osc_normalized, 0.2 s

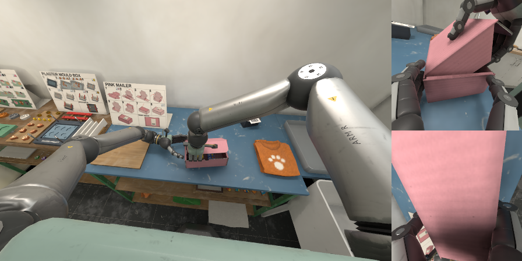R 508 52 943, 34 8 -94, -93 -8 -35, 86, tips 0 -61 142, 23 39 146, 0 43 146, -23 43 146. L 548 118 897, -14 -98 -15, -98 12 17, 121, tips 0 69 145, 23 -68 147, 0 -70 146, -23 -70 146. Base. Head 6 49. Camera 128 9 1540, 65 7 -75, 10 -99 0

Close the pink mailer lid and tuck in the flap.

[0.007, -0.001, -0.009, -0.010, 0.054, 0.004, -0.12, 0.000, -0.017, -0.001, 0.000, 0.007, 0.000, 0.000, 0.000, -0.001, 0.000, 0.000, 0.000, 0.000, 0.000, 0.000, 0.000, 0.000, 0.000, -0.72, 0.000, 0.000, 0.000, 0.000, 0.000, 0.000, 0.000, 0.000, 0.000, 0.000, 0.000, 0.000, 0.000, 0.000, 0.000, 0.000, 0.000]
